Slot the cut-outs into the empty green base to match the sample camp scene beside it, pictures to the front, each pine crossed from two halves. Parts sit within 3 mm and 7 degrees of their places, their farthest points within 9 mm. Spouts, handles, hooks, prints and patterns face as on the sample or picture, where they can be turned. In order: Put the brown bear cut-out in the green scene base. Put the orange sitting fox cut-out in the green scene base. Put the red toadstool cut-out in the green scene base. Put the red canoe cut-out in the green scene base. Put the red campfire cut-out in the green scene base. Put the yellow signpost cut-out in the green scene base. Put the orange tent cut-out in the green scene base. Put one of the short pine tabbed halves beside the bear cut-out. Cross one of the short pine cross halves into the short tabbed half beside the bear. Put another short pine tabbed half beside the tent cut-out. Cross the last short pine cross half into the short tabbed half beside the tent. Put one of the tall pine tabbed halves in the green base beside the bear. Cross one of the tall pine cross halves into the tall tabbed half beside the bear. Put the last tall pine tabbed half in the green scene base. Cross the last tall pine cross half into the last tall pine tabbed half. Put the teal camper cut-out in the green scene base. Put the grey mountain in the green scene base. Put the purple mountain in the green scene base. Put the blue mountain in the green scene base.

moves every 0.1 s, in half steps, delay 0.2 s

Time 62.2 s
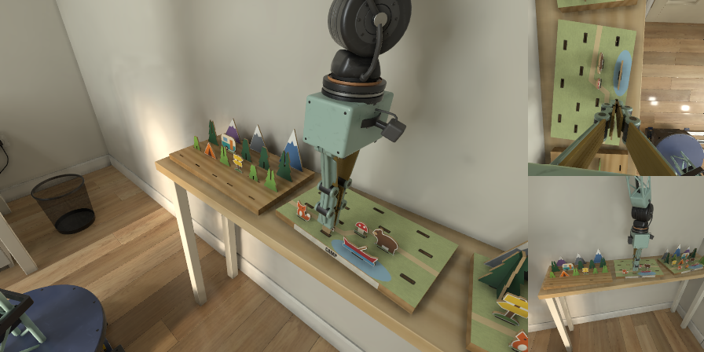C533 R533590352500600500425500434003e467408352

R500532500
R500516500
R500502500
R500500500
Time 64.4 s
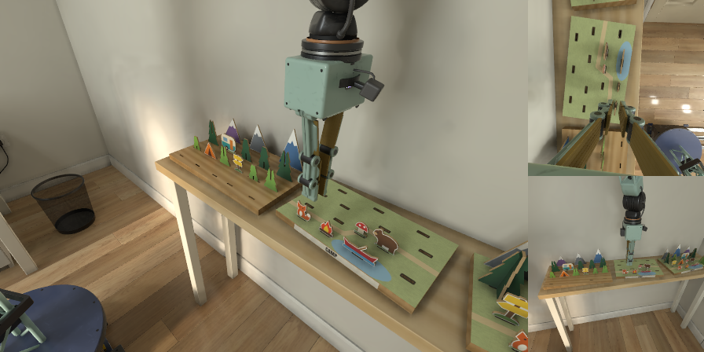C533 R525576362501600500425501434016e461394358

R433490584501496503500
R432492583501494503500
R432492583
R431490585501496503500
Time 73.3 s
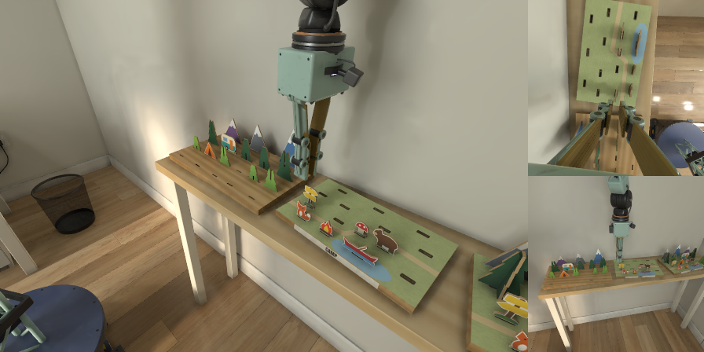C533 R523575379501600501425501434016e460393369

R419494573
R418498575501496503500
R420500574
R419500573500496504500
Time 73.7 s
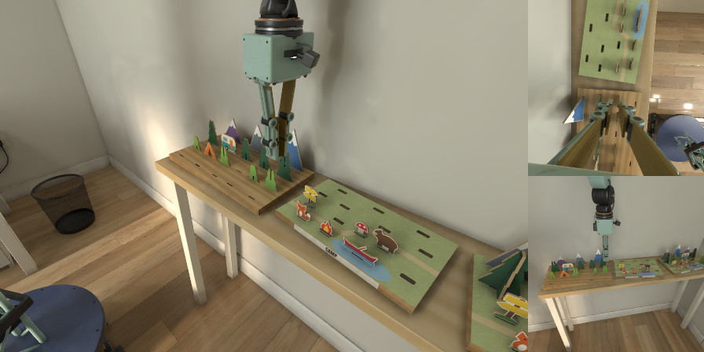C533 R506572394502600500426501433016e453383381

R419500573500496504500
R419500573501496503500
R420500571501496503500
R419500573501496503500
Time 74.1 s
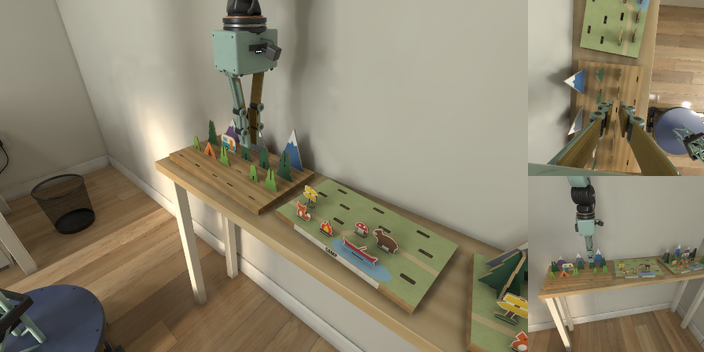C533 R489572409501600499428500430016e446379394

R420500574501496503500
R420504571
R423510569502498504500
R433526561502498504500
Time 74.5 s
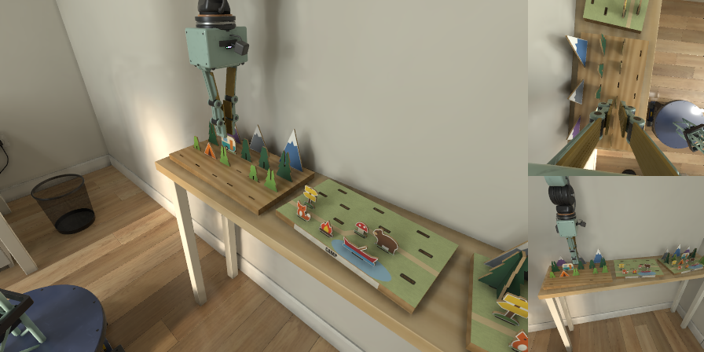C533 R473572425502600499430500429016e439375408

R447538548
R469544526
R490538510
R499528502
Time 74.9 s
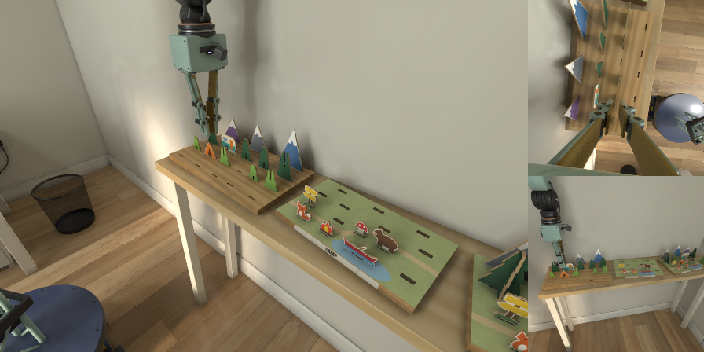C533 R460577436501600499431500428016e434377421

R502516501
R500506500
hold
hold
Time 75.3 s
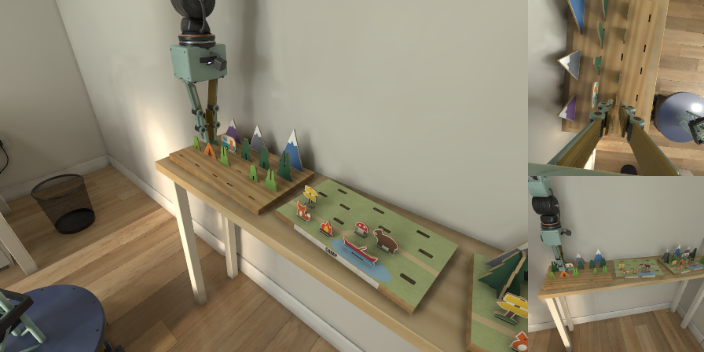C533 R459582437500600500431500428016e436383423

hold
R500512500500498500500
R500526500
R500542500
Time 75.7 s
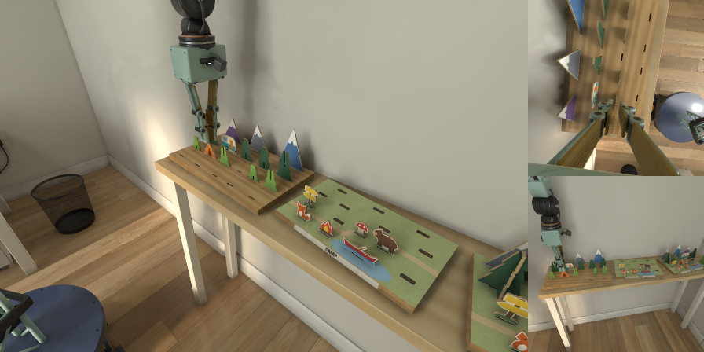C533 R459583437500600500431500428016e436383423

R500546500
R498538499
R500526500
R500512500
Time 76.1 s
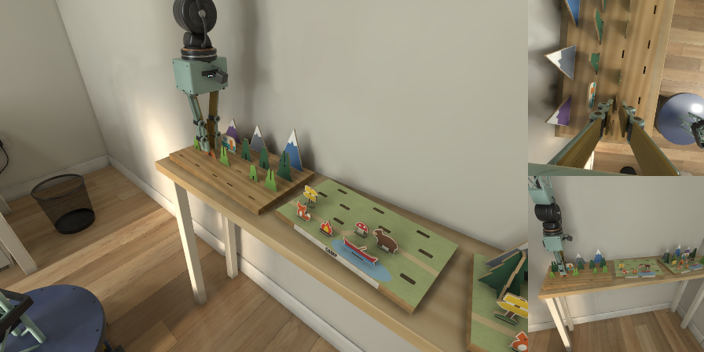C533 R459591436499600500431499427016e439390425

hold
hold
hold
R500500500500500500484
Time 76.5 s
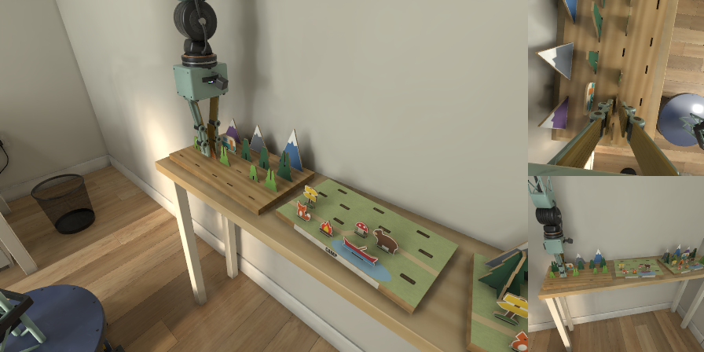C533 R459594437500600500431500427016e441393426

hold
hold
hold
hold
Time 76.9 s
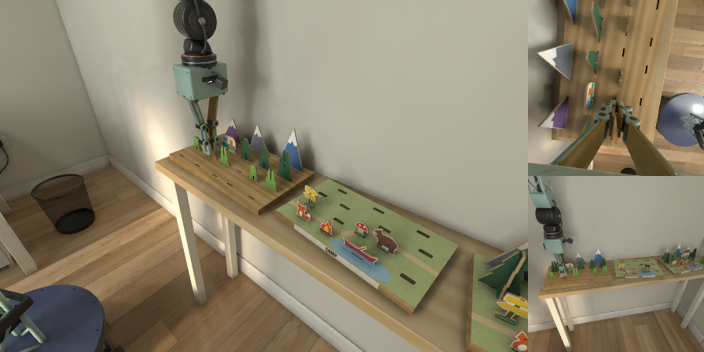C533 R459593436500600500431500427003e441393426

hold
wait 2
R500488500
R500474500
R501448498
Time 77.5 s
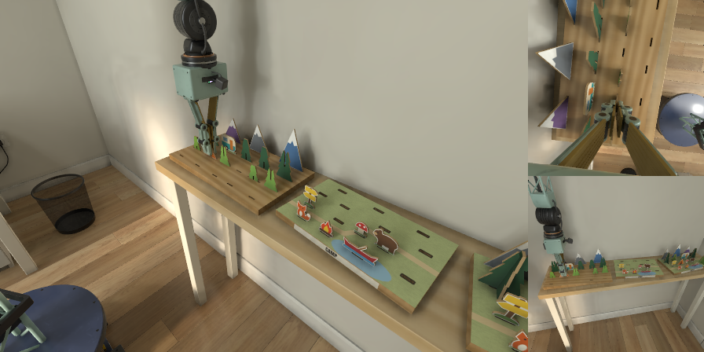C533 R459593436500600500431500427002e441393426

R508430493
R525416477
R544418460
R565440443499502502500
